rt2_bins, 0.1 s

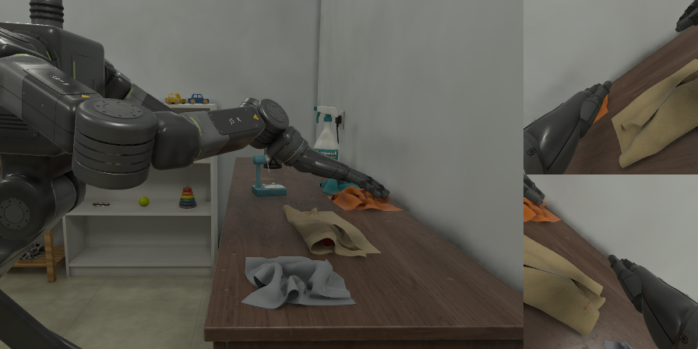R 609 -168 888, 21 1 -98, 97 8 21, 29, tips 59 102 75, 26 140 100, 4 152 104, -17 140 103, -40 118 90. L 587 82 887, 20 2 -98, -98 -7 -20, 30, tips 57 -103 75, 27 -144 97, 4 -153 102, -17 -145 98, -40 -123 85. Base. Camera 429 -964 1108, 5 98 -18, 100 -4 1

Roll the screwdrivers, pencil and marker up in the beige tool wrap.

0 127 128 127 128 128 128 175 128 128 128 128 128 128 128 128 128 128 128 128 128 128 128 127 127 128 128 128 128 177 128 128 128 128 128 128 128 128 128 128 128 128 128 128 128 128 128 128
